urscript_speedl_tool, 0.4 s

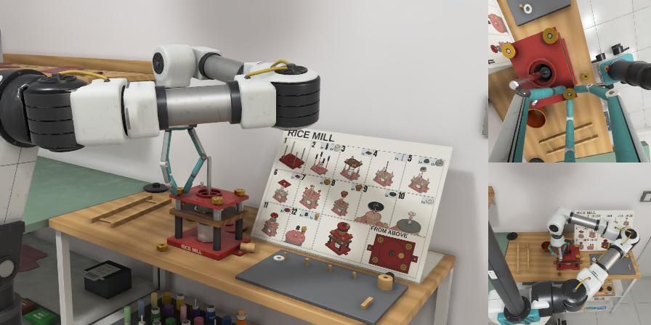R -145 333 1164, 4 100 0, -99 4 -12, 19, tips 0 -15 198, 14 8 199, -14 9 198. Base. Camera 471, 1 22 97, 100 -2 0

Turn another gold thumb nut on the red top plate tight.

speedl(in_tool([-0.001, 0.003, 0.001, 0.01, 0.01, 0.67]), a=5)
rq_move(222)
set_thumb([0.000, -0.035, 0.011])
set_index([0.051, 0.023, 0.020])
set_middle([-0.042, 0.031, 0.017])
set_base([0.000, 0.000, 0.000])
